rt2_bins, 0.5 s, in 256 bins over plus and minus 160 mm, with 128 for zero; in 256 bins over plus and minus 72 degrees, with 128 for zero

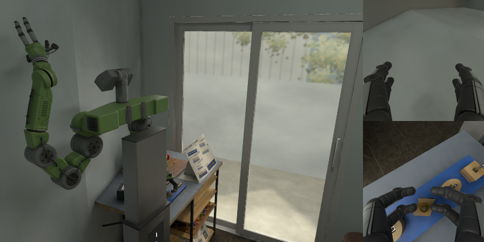R 22 -439 46, -50 25 -83, 46 89 -1, 27, tips 18 -22 131, 18 21 130, -18 22 130, -18 -21 130. L 262 286 1104, 66 -31 68, 26 -76 -60, 126, tips 18 74 147, 18 -74 147, -18 -74 147, -18 74 147. Base. Camera -952 1047 1099, 50 -82 -28, -85 -52 2

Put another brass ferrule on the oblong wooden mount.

0 130 127 147 128 128 126 196 128 128 128 128 128 128 128 128 128 128 127 128 128 128 128 128 128 128 0 128 128 128 128 128 128 128 128 128 128 128 128 128 128 128
